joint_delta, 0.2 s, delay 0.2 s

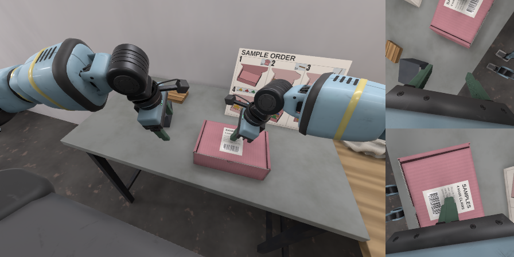R joints 122 15 -108 81 101 -57 -29, 567 4 923, 12 29 -95, 99 3 13, 0. L joints 112 54 -80 124 78 -85 -6, 475 209 1007, 33 -10 -94, -92 -27 -29, 80. Torso joints 427. Base. Head 19 46. Camera 179 26 1338, 66 22 -72, 32 -95 0

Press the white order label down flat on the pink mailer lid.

R499502503502499497500500 L528541498420595444431499 B500500500
